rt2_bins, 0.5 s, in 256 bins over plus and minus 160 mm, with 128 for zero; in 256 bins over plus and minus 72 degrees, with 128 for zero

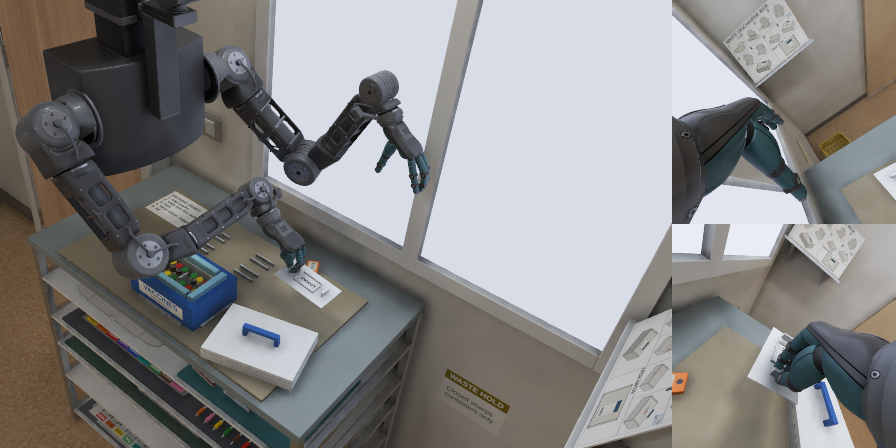R 373 179 152, 14 1 -99, 99 2 14, 1, tips 15 39 124, 24 54 126, 5 55 125, -10 42 57. L 547 342 446, 0 0 -100, -100 0 0, 96, tips 15 12 123, 21 -106 124, 4 -106 125, -13 -107 122. Base. Camera 1176 -808 1270, -45 66 -60, 77 63 11

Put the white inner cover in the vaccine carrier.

0 44 73 131 127 128 128 255 128 128 128 128 128 128 128 128 128 128 128 128 128 128 128 128 128 128 0 128 128 128 128 128 128 128 128 128 128 128 128 128 128 128
